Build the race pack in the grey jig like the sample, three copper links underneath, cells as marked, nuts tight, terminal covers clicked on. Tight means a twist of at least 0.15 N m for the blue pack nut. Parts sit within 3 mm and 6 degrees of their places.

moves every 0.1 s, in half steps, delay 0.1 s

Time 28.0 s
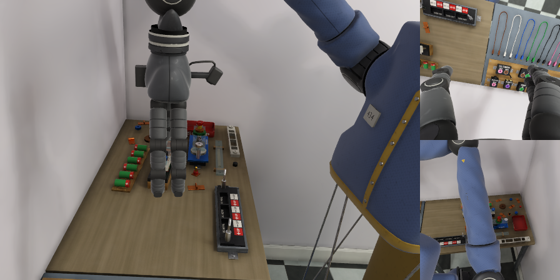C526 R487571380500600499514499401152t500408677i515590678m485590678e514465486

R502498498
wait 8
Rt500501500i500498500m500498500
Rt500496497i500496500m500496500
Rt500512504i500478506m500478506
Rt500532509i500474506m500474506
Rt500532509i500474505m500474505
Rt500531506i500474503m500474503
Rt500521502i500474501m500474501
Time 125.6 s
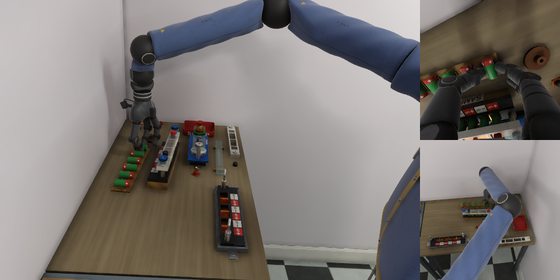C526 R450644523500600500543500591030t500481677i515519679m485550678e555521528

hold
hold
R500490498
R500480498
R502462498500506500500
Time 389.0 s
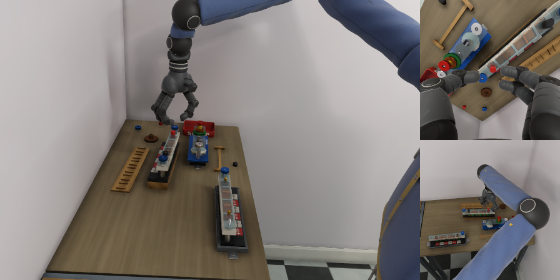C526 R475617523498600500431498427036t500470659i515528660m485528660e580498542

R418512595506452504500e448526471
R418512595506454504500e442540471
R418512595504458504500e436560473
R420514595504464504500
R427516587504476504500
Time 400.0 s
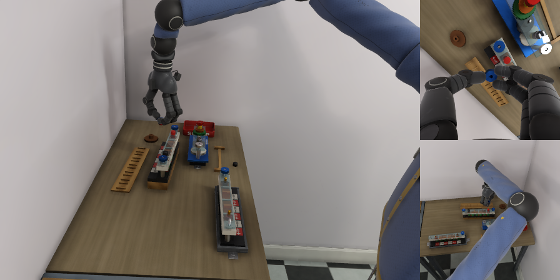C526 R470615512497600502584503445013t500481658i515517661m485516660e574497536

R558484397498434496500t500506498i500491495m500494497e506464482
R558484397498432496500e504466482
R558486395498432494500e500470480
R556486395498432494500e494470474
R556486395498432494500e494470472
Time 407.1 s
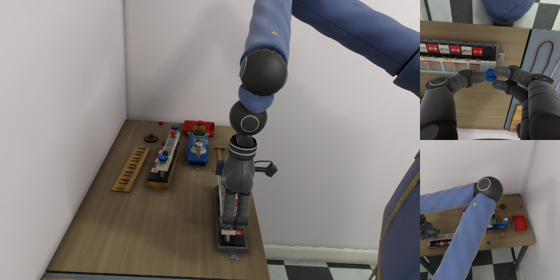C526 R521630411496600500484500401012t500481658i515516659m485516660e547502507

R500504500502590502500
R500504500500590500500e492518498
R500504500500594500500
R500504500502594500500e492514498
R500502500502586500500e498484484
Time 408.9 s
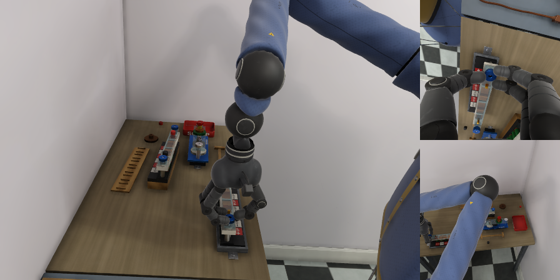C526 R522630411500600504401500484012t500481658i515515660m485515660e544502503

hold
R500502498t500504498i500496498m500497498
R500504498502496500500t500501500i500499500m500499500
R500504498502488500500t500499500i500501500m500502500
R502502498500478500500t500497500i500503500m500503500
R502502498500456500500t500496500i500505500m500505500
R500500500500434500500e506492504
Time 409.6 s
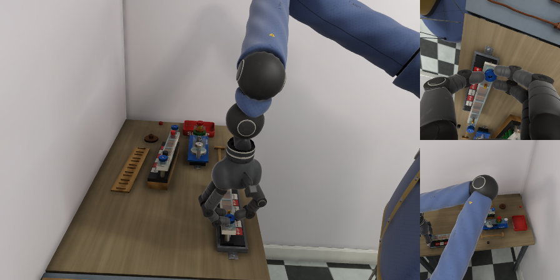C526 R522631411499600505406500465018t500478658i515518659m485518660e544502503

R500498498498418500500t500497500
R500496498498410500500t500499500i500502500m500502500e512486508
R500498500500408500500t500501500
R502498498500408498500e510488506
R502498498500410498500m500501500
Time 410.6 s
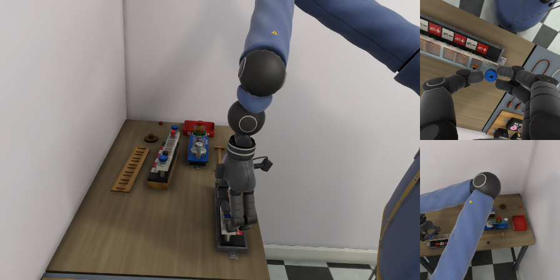C526 R521630411497600499548500412022t500477658i515521660m485521660e549494504

R500498496500408498500
R500498498500406500500e506486494
R500498496500406500500
R500498496500406500500e504482488
R500498496500406500500
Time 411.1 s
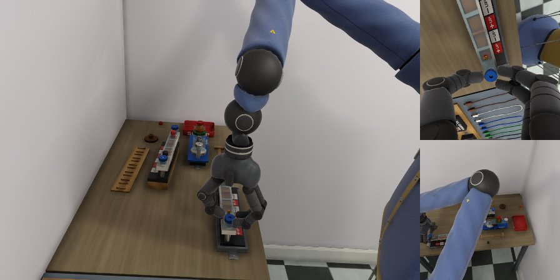C526 R521630411499600497596500474022t500477658i515521660m485521660e550490503

R500498498502406500500
R500498496502406500500e500482480
R500498496500408500500e504476478
R502498498500408500500
R502498496500406500500
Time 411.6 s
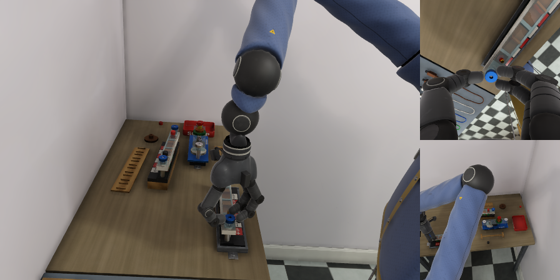C526 R521630411501600499575500566022t500477658i515521660m485521660e551482496

R502498498500406500500e504478480
R502498498500406500500
R502498496500406500500
R502498496500406500500e504478478
R502498498500406502500
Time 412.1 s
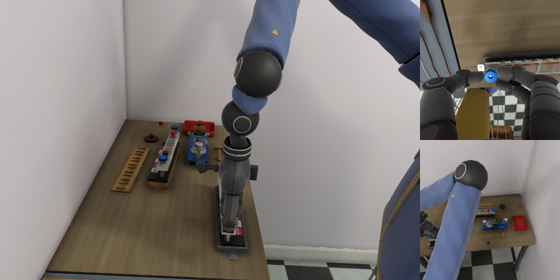C526 R521631410502600500503500600022t500477658i515521660m485521660e552477491

R502498498500406502500
R502498500500406500500e506480482
R502498498500406500500
R502498498500408500500e508480484
R502498498498408500500
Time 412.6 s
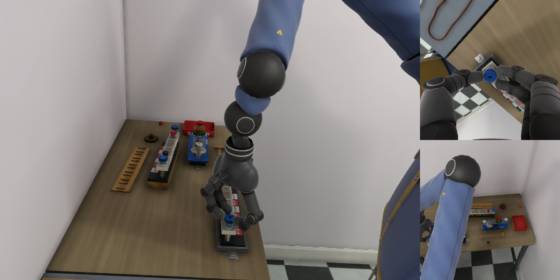C526 R522631411500600501418500557022t500477658i515521660m485521660e554470483

R500498500498416500500e508486490
R500500500500430500500e506480478
R502500498500456500500e504484480
hold
hold
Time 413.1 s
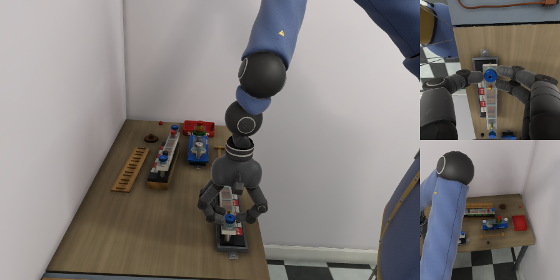C526 R522631411500600500400500507022t500477658i515521660m485521660e556465479

R500500500
hold
hold
Rt500505500i500496500m500495500
hold
Rt500499500i500496500m500495500
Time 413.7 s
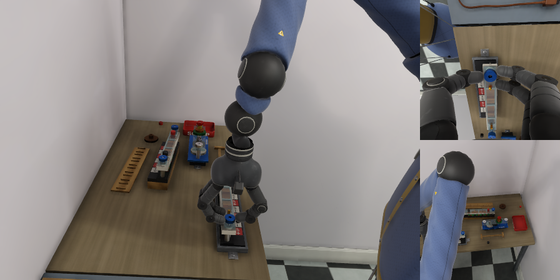C526 R522631411500600500400500508020t500478658i515521660m485521660e556465479

Rt500498500i500495500m500495500
Ri500501500m500495500
Rm500495500
Rt500502500i500499500m500500499
Rt500505498i500496499m500498498
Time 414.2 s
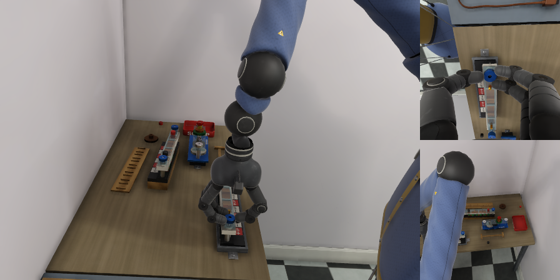C526 R522631411500600500400500508016t500477659i515518660m485514660e556465479

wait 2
Rt500504498i500496498m500496498
Rt500505498i500495498
hold
Rt500506498i500494498m500495498
hold
R502498496500504500500m500494498
R502498496500518500500t500506497m500494497
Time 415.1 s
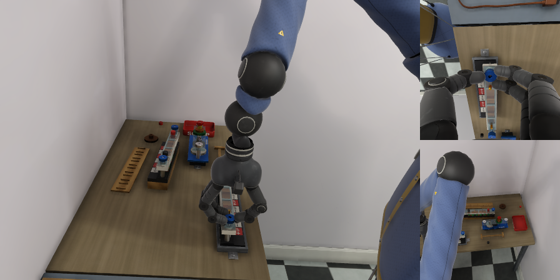C526 R522631411499600500400499508013t500480658i515516660m485515660e556465479

R500498496500536500500
R500500496500558500500t500507496i500493496m500493496e494514510
R500498496502576500500
R500498496502588500500
R500498496500592500500t500507497e490524524
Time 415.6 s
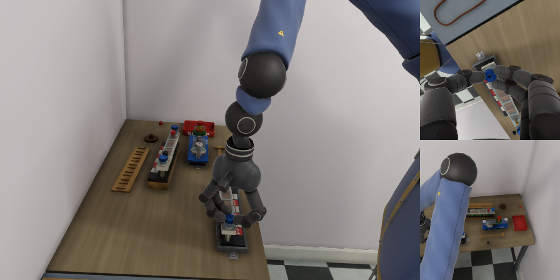C526 R522631411500600500423499563013t500480658i515516660m485514660e555469483

R500498496500592500500
R498498496500592500500e492524522
R498498496500594500500
R498498496500594500500e492524520
R498498496500594502500
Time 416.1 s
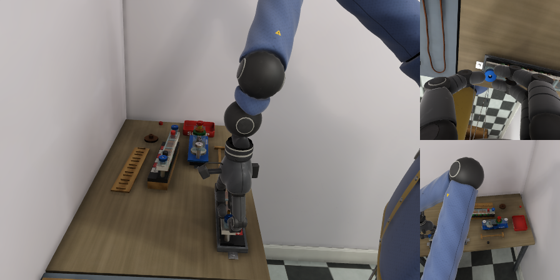C526 R522631411500600500501500600013t500480658i515516660m485514660e553475488

R498500498502594502500
R498500498500592500500e494524520
R498498498500592500500
R498500500500594500500
R498500500500594500500e494526522
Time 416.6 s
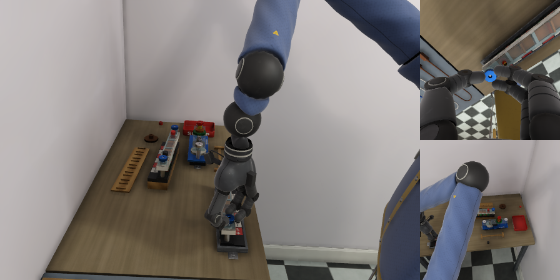C526 R521631411500600500579500562013t500480658i515516660m485515660e551481494

R498500500500594500500
R498500500502594500500
R498498502502592500500e496522518
R500500502502592502500
R500500502500594502500e498522520
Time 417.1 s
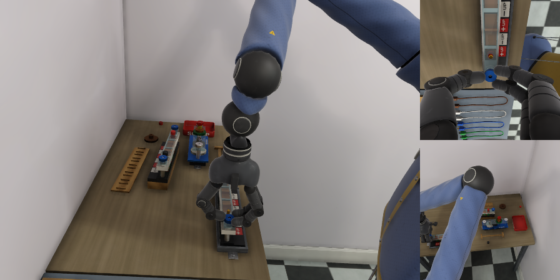C526 R521631411501600500597499477013t500480658i515516660m485515660e549487498

R500498502500594500500
R500498502502594500500
R500500500502592500500e496524516
R502500500500592502500
R502498500500594502500e498524514
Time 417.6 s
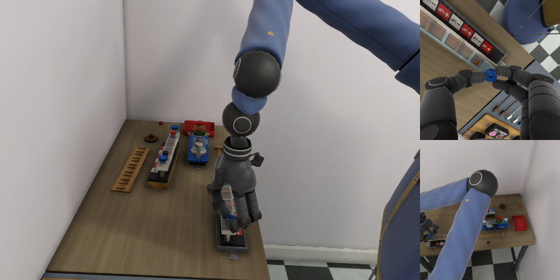C526 R521631411500600499543499410013t500480658i515517660m485515660e549493503

R502498500502594500500
R502498498502594500500e496520512
R502498498500592500500
R502500498500592500500e498518514
R502498498500594500500
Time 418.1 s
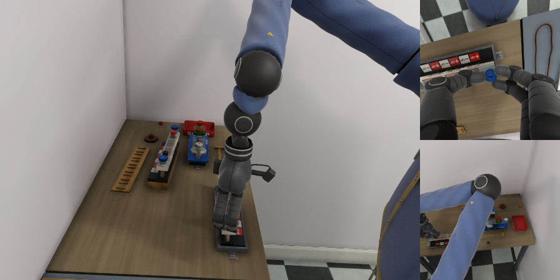C526 R521631411500600499456499410013t500480658i515517660m485515660e548498506

R502498498502594500500
R502498496502592500500e494522508
R502498496500588500500
R502498496500576500500e498516508
R502498496500554500500
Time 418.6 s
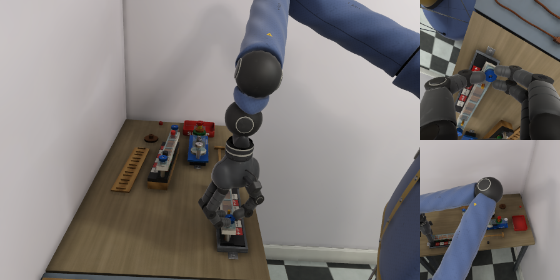C526 R522631411499600499404499473013t500480658i515517660m485515660e546504508

R500498496502526500500
hold
hold
Rt500505498m500494497
R502498496500496500500t500502499i500498499m500498499
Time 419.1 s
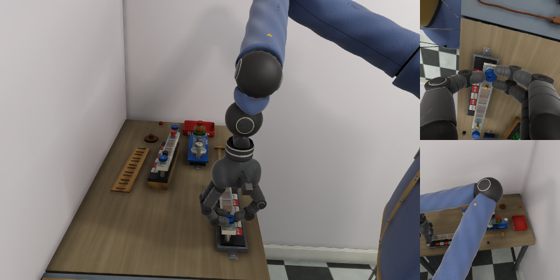C526 R522631411499600500401499484013t500480658i515516660m485515660e546504508

R502498496500488500500t500499500i500501500m500501500
R500496496500478498500t500498500i500502500m500502500
R500496498500456498500t500497500i500504500m500504500e504490500
R500496498500434500500t500497500i500504500m500504500
R500496498500418500500
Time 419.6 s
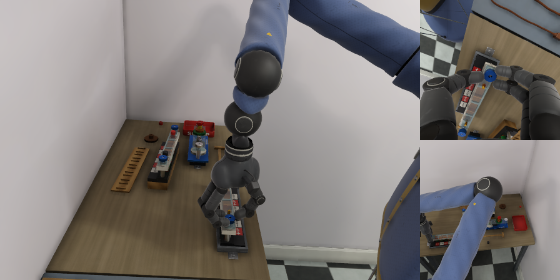C526 R522631411500600500412500452020t500477659i515520660m485518660e547502507

R500498500500410500500t500500499m500503500e506484496
R500498500500406500500t500501500
R500498498500406500500e506482494
R500498498500406500500
R500498498500406500500e504482492
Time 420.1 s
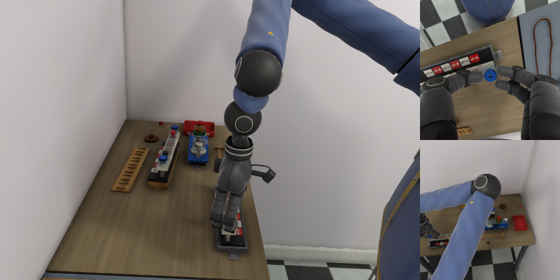C526 R521630411500600500482500402022t500477659i515521660m485521660e548497505

R500498498500406500500
R498498498500406500500e504482490
R500498498500406498500
R500498496500406498500e504482488
R500498496500406500500
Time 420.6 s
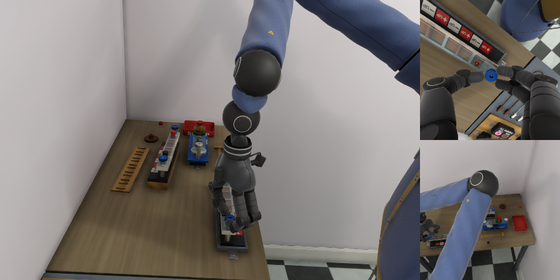C526 R521631411501600500566499425022t500477659i515521660m485521660e549491501

R500498496500406500500e504480488
R500498498500408500500
R500498496500408500500e504480488
R500498496500406500500
R502498496500406500500e506478486
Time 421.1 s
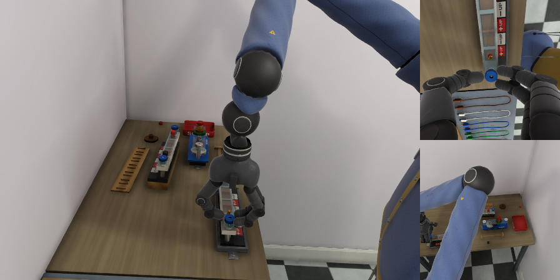C526 R521630411500600500600500506022t500477659i515521660m485521660e550485497

R502498496500406500500
R502496496500406500500e506480486
R502498498500406500500
R502498498500406500500e506482488
R500498496498406498500
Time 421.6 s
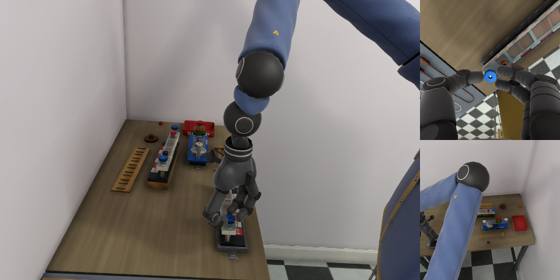C526 R521631411500600501557500582022t500477659i515521660m485521660e552479492

R502498498500406498500e506480484
R502498498500406500500
R502496496500406500500e506480484
R502498498500408500500
R502500500500408500500e506482484
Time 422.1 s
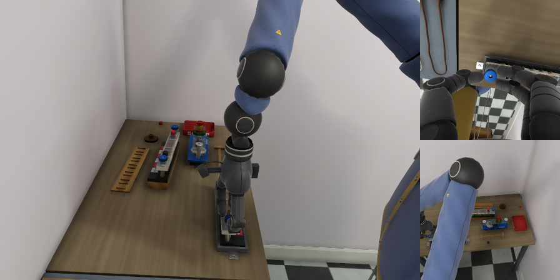C526 R522630411500600501471499596022t500477659i515521660m485521660e553473487

R502498498498406500500
R502498498500406500500e506482484
R502498500500406500500
R500498498500408500500e506482482
R500500500500420498500
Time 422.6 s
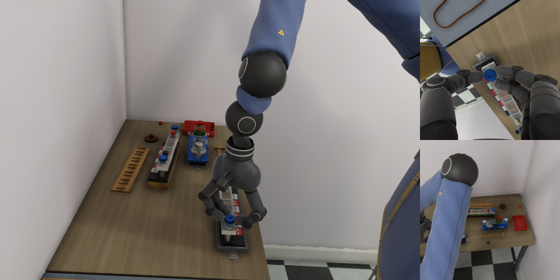C526 R522631411499600500407499536022t500477659i515521660m485521660e556467481

R502502498500438498500e502492486
R500502498500466500500
hold
hold
R502498498500500500500i500495500m500495500
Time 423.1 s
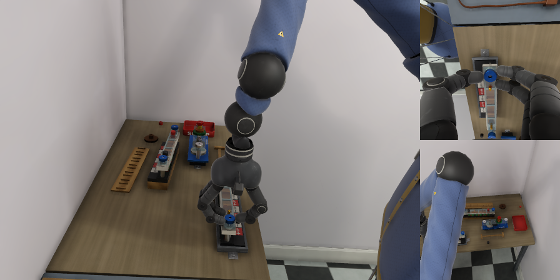C526 R522631411500600500400500508022t500477659i515521660m485521660e556466479

hold
Ri500495500m500495500
Ri500499500m500495500
Rm500495500
Rt500501500i500499500m500499500
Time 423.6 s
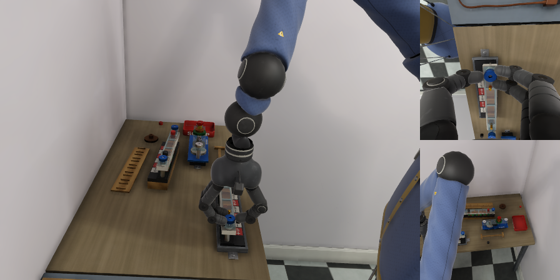C526 R522631411500600500400500508017t500477659i515518661m485514661e556466479

Rt500504498i500496498m500498498
Rt500506497i500495497m500497497
Ri500495497m500496497
Rt500506498i500494498m500496498
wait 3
R500498496500514500500
R500498496500530500500
R500498496500552500500i500494497m500495498e494510510
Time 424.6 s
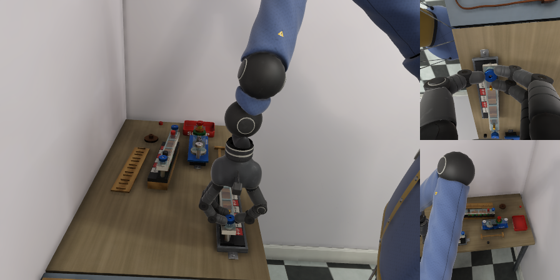C526 R522631411500600500402500519013t500479658i515516660m485514660e556466480

R500498496502572500500t500507497i500493497
R500498496502584500500m500495498
R498498496500590502500
R498498496500594502500i500492496e494522522
R498498496500594500500
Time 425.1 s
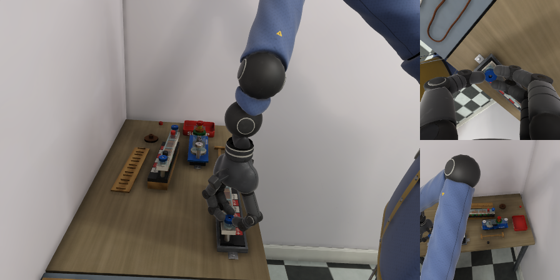C526 R522631411500600500445500584013t500479658i515516660m485513660e554471485

R498498496502592500500
R498498496502592500500e492522518
R498498498500594502500
R498498498500594502500e494522522
R498498498500594500500
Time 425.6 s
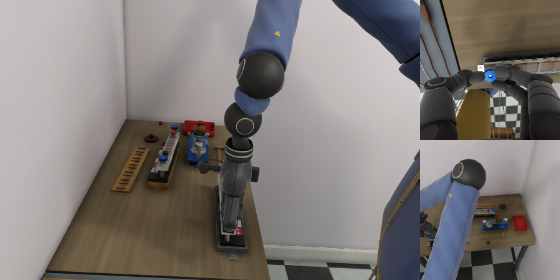C526 R522631410500600500531500595013t500479658i515516661m485513660e552477490

R498498498502594500500
R498498500502592500500e494522518
R498498500502592500500
R498498500500594500500e496524520
R498498502500594502500
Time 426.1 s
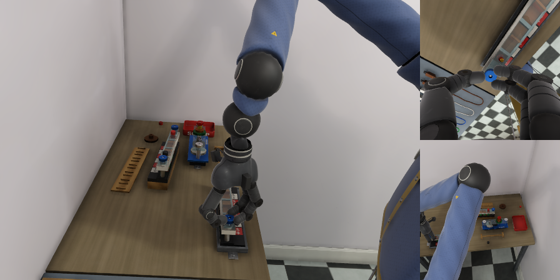C526 R521631410501600500594499535013t500479658i515516661m485513660e550483495

R500498502502594502500
R500498502502594500500e494524518
R500498502500592500500
R500498502500592500500t500508496i500491495m500494497e498522518
R502498502502594500500
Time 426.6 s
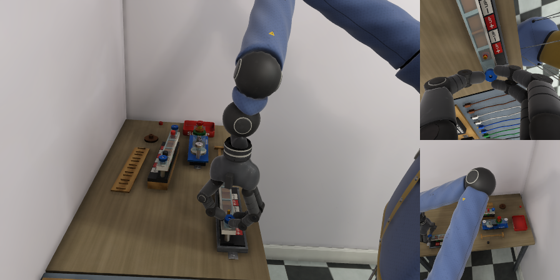C526 R521631411500600499586499449012t500480658i515516661m485514660e549489500

R502498502502594500500
R502498500500594500500e498522518
R502498500500594500500
R502498500502592500500
R502498500502592500500e496522512
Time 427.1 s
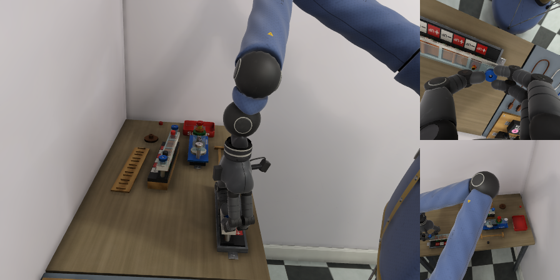C526 R521631411500600500513500401012t500480658i515516661m485514660e548495504

R502498498500594500500
R504498498500594500500e498522514
R502498498500592500500
R502498496500592500500e496522508
R502498496500594500500
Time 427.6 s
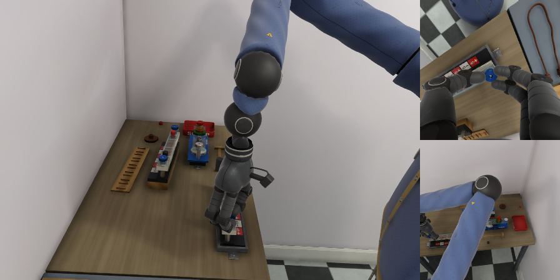C526 R522631411500600500438500422012t500480658i515516660m485513660e547500506

R502498496500590500500e498518510
R502498496500580500500
R500498496500564500500
R500498496500534500500
hold
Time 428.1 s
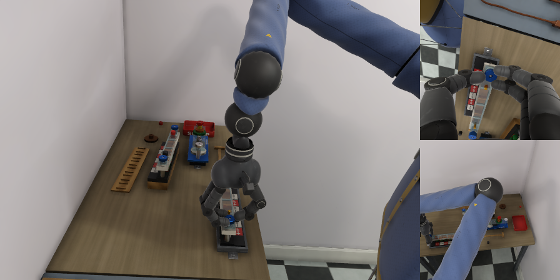C526 R522631411500600499401500484012t500480658i515516660m485513660e546505508

hold
Rt500506498i500493497m500496499
R500498496500496500500t500502499i500498499m500499499
R500496496500490500500t500499500i500501500m500501500
R500496496500478500500t500498500i500502500m500503500
R500494498500454500500t500497500i500503500m500504500e504490496
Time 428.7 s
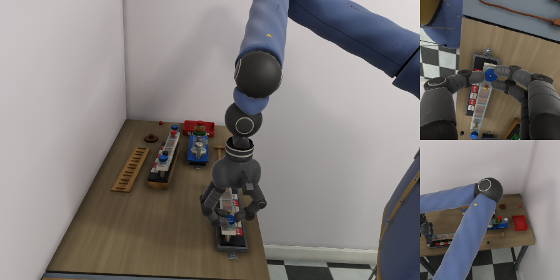C526 R522631411500600500402500481014t500479659i515517661m485513660e546504508

R500494498500432500500t500497499i500504499m500504500
R502496498500418500500t500497499m500503500e506482496
R502498498500410500500t500501500i500503500m500505500
R500498500500408500500i500501500e506482494
R498498500500406500500
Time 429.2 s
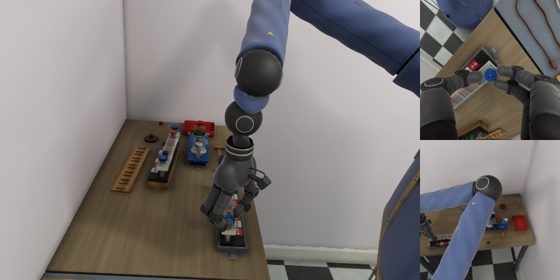C526 R522630411500600499434499425022t500475658i515521660m485519660e547500506

R498496498500406500500
R500498498500406500500e504482490
R500498498500406500500
R500498496500406500500e504482488
R500498496500406500500
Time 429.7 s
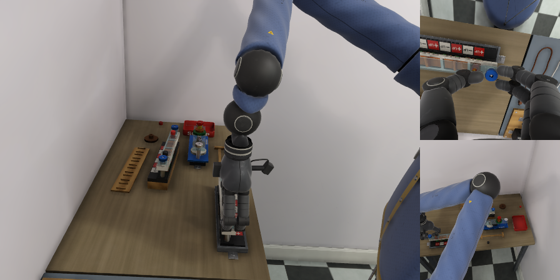C526 R521630411500600499527499404022t500477658i515522660m485522660e549493503

R500498496500406500500e504480488
R500498498500406500500
R500498496500406500500
R500498498500408500500e504480486
R500498498500408500500
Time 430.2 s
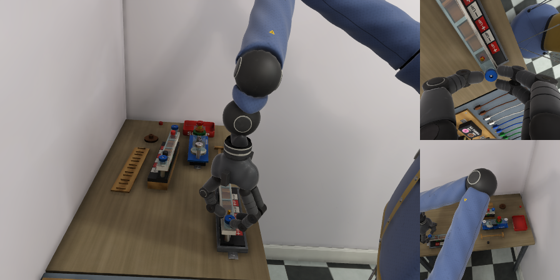C526 R521631411500600500592499462022t500477658i515522660m485522660e550487499

R500498496500406500500
R502498496500406500500e504480482
R502498496500406500500
R502498496500406500500
R500498498500406500500e506480484
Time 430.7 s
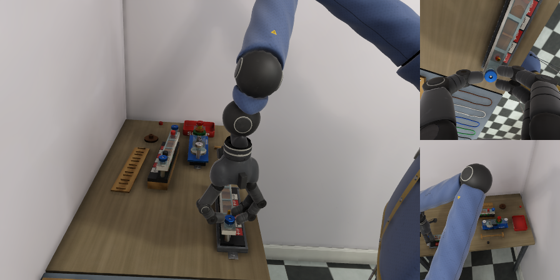C526 R521631411500600500587500549022t500477658i515522660m485522660e551481494

R502498498500406500500
R502496496500406500500e506480484
R502498498500406500500
R502498496500406500500e506482484
R502498498500406500500
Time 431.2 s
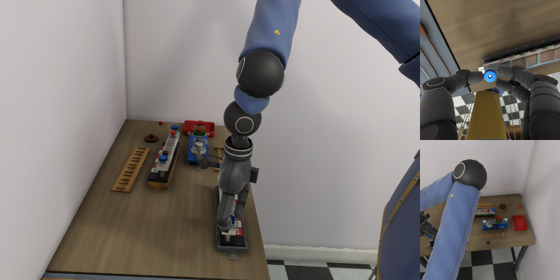C526 R521631411500600500515500599022t500477658i515522660m485522660e553475489

R502498498500408498500e506480484
R502498498500408498500
R500498498500406500500e506482484
R502498498500406500500
R502498498498406500500e508482484
